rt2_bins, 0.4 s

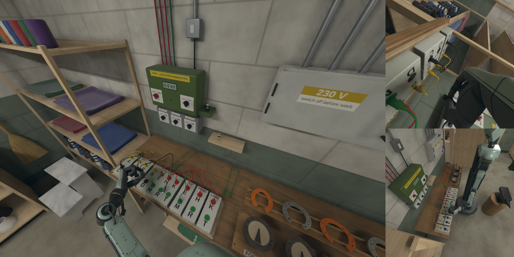R 549 -336 170, -26 -95 -14, 96 -27 1, 0, tips 23 43 129, 25 67 132, 8 54 77, -14 51 68. Base. Head -62 38. Camera 71 -76 839, 37 -70 -62, -88 -47 0

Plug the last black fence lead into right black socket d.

0 129 129 91 138 130 128 254 128 128 128 128 128 128 128 128 128 128 128 128 128 128 128 128 128
